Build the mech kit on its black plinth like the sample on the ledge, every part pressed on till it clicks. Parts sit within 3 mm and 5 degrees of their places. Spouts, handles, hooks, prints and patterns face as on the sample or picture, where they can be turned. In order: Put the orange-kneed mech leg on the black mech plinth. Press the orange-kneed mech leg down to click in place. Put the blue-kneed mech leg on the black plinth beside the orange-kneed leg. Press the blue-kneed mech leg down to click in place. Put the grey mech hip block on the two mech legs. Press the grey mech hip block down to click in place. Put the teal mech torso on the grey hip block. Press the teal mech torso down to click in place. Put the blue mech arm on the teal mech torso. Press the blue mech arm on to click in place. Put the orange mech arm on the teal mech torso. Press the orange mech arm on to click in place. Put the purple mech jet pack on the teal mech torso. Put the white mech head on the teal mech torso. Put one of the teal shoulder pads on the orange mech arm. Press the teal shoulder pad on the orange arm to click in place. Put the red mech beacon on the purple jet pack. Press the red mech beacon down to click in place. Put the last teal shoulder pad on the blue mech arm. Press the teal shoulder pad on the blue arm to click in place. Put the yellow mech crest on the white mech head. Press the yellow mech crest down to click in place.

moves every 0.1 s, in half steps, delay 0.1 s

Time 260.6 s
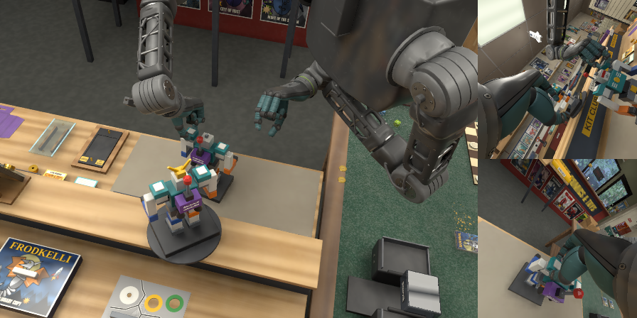C549 R479697443519598493540499592013t515527624i515566625m507545562r489543556e462627507 L525680433468564430573564525019t515477624i515430625m506456574r490460566e618692408

R503504499
R500506500
R500506500
R500508500
R500510500
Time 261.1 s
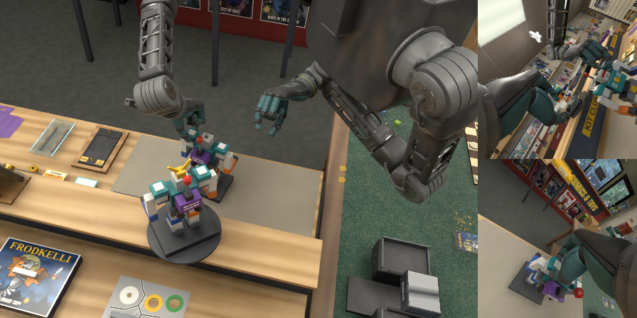C549 R480698443519598492539500592013t515528624i515566625m507545562r489543556e462627507 L525680433468564430573564525019t515477624i515430625m506456574r490460566e618692408

R500510500
R500508500
hold
Rt500515496i503484495
hold
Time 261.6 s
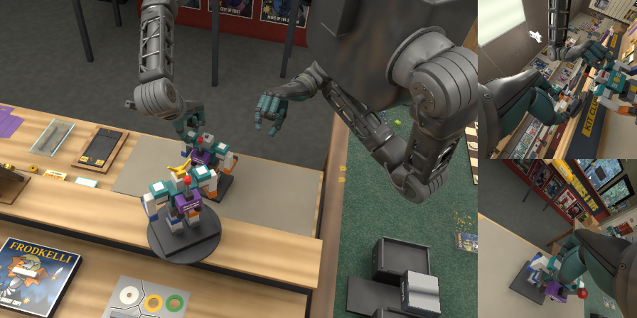C549 R479700443519598492539500592013t516527624i515566625m507545562r489543556e462628506 L525680433468564430573564525019t515477624i515430625m506456574r490460566e618692408

Rt500511497i502488497
Rt500504499i500496499
Rt500499500i499501500
Rt500497500i499503500
Rt500495500i500505500
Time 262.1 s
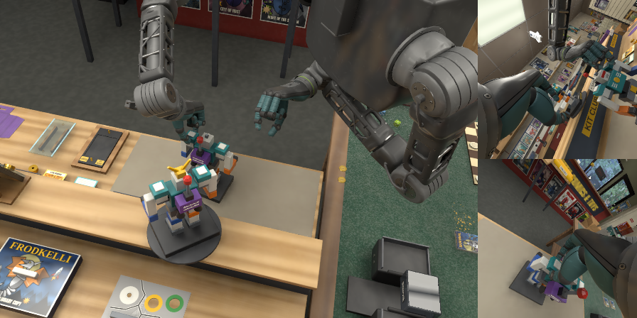C549 R479700443519598492539500592015t516526624i515568625m507545562r489543556e462628507 L525680433468564430573564525019t515477624i515430625m506456574r490460566e618692408

Rt500493500i500507500m500499505r500498504
Rm500498507r500499505
Ri500503500m500499508r501499505
Rm499500506r501499506
Rm499500505
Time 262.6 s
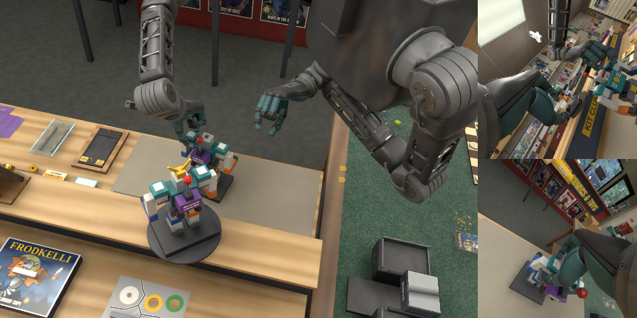C549 R479700443519598492539500592025t515519624i515575625m507544570r490542561e462628506 L525680433468564430573564525019t515477624i515430625m506456574r490460566e618692408

R500498500r500499504
R500488500
R500476500500502500500
R496466500503514499500
R494466499507530500500e497484508
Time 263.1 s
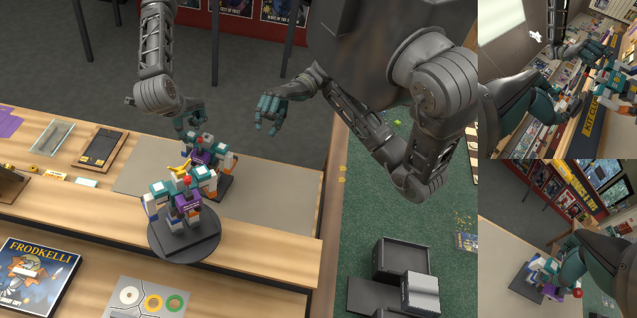C549 R479697443519598492540500592026t515519624i515575625m506543574r490540566e462627507 L525680433468564430573564525019t515477624i515430625m506456574r490460566e618692408

R489478498511544502500e498488511
R488494497512554503500e500498512
R485502498513560501500e501506517
R485504498513560501500e502506520
R485504498513560501500e502508520
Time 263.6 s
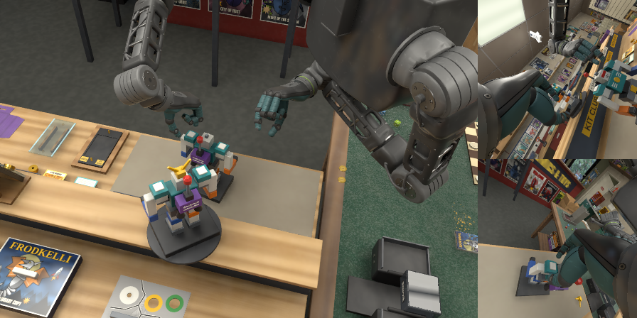C549 R476693443514599495576492565026t515519624i515575625m506543574r490540566e462626510 L525680433468564430573564525019t515477624i515430625m506456574r490460566e618692408

R486504496512558503500e501502524
R488506497511554502500e501502524
R488506497511548502500
R492506497509538501500
R497506498504528500500
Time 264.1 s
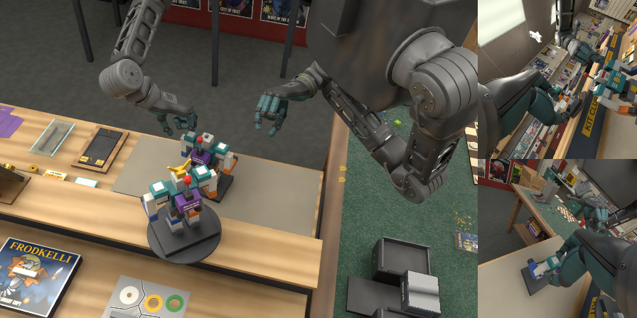C549 R473695442511599501597489522026t515519624i515575625m506543574r490540566e462627515 L525680433468564430573564525019t515477624i515430625m506456574r490460566e618692408

R500504500502516501500
hold
R500500500
hold
hold
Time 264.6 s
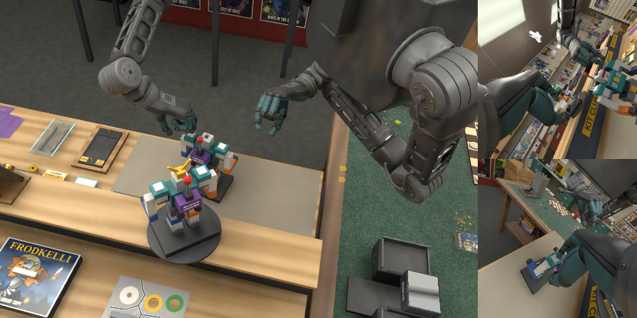C549 R473695442510599501599490512026t515519624i515575625m506543574r490540566e463627517 L525680433468564430573564525019t515477624i515430625m506456574r490460566e618692408

R497502501
R496506502
R498508503
R501510503
R501510503
R501514503
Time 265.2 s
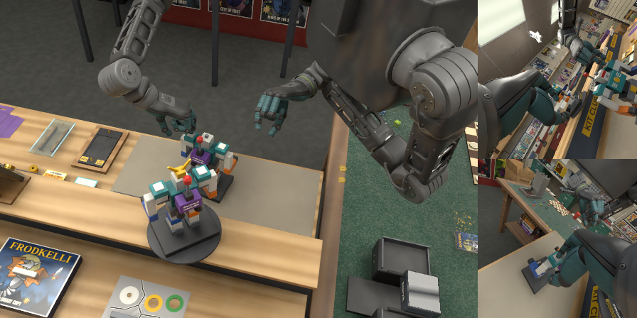C549 R472696442510599501599490512025t515519624i515575625m506543574r490540566e463628518 L525680433468564430573564525019t515477624i515430625m506456574r490460566e618692408

R502520504
R504526505t500500501
Ri501499501
R505524503
Ri501498502
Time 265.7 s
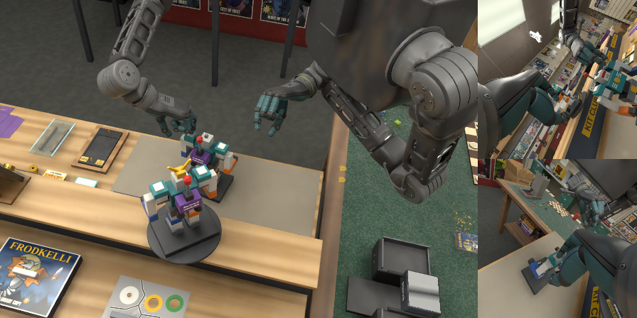C549 R472697443512599501599488512026t515518624i515576624m506543574r490540566e463629518 L524680433468564430573564525019t515477624i515430625m506456574r490460566e618692408

hold
hold
R507530504
R508536505
R507540507
